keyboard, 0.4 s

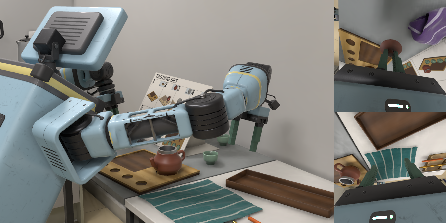R 223 429 1326, -19 97 -16, 61 -1 -79, 75. L -193 472 1703, 26 95 -19, 56 1 83, 14. Base. Camera 579, 0 24 97, 100 0 0

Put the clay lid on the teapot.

L> d62 r16 s78 e3 x14
